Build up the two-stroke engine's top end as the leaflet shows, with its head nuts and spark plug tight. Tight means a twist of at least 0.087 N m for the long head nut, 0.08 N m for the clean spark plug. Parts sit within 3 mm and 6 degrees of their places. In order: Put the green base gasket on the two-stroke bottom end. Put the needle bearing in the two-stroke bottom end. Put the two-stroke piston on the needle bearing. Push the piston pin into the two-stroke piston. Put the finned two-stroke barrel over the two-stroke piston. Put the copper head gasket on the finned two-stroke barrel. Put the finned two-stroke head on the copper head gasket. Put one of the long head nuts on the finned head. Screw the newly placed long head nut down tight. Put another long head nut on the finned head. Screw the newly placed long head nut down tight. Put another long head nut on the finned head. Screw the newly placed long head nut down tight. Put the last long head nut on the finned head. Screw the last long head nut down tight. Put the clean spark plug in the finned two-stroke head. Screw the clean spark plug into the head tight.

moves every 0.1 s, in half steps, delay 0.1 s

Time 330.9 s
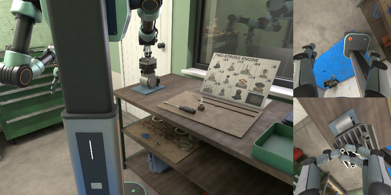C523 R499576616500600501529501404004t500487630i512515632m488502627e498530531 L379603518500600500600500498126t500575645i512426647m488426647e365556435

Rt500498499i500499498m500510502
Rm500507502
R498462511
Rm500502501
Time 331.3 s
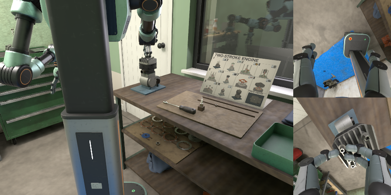C523 R499577616500600501529501404013t500484629i512515631m488512629e498530531 L379603518500600500600500498126t500575645i512426647m488426647e365556435

R498464511
hold
hold
R499462508513454498500
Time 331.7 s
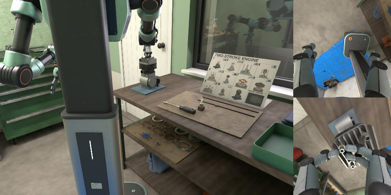C523 R499577615500600501529501404013t500484629i512515631m488514630e498530531 L379603518500600500600500498126t500575645i512426647m488426647e365556435

R500462507513406498500
R502464506512388496500
R503464508512388496500
R503464508512384496500
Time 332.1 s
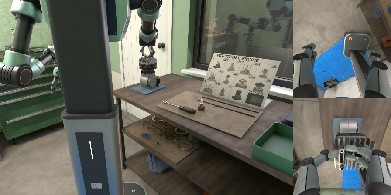C523 R500577615500600500586500449013t500484629i512515631m488514630e498531530 L379603518500600500600500498126t500575645i512426647m488426647e365556435

R504464509512382496500
R503464510512386496500
R504464512515388496500
R502462513515386496500
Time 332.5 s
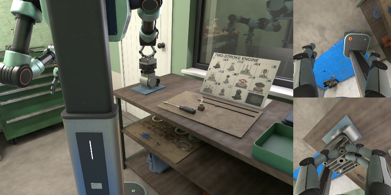C523 R501577615500600500598500521013t500484629i512515631m488514630e499531530 L379603518500600500600500498126t500575645i512426647m488426647e365556435

R502462513514386495500
R502462516514386495500
R501462517514384495500
R499460518514382495500
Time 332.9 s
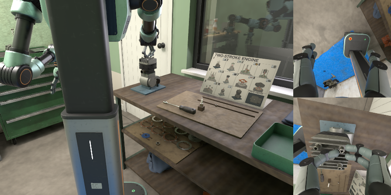C523 R502577615500600501542499591013t500484629i512515631m488514630e500530530 L379603518500600500600500498126t500575645i512426647m488426647e365556435

R499458518514384495500
R497458520515384496500
R496456518515384496500
R495454519515378494500
